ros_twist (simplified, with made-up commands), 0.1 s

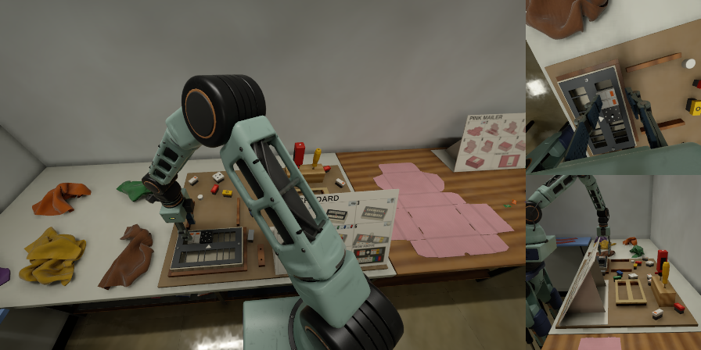R 383 376 107, 1 -1 -100, 100 -2 1, 54. Base. Camera -1 129 780, 69 -5 -72, -8 -100 0

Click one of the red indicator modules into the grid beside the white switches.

twist: {linear: {x: 0.238, y: -0.052, z: 0.021}, angular: {x: -0.02, y: -0.06, z: -0.29}}
gripper: {position: 0.058}
cmd_vel: {linear: {x: 0.000, y: 0.000}, angular: {z: 0.00}}
